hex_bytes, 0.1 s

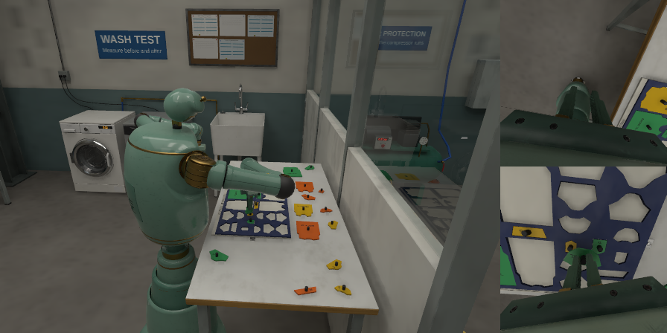R 5 757 1302, 0 100 0, 26 0 -97, 11. L -315 702 1709, -1 100 1, 100 1 -7, 26. Base. Camera 827, 0 39 92, 100 -1 0

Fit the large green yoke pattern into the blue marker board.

77B78285E7FD80F7B7FF6800800800800800800C31800800800
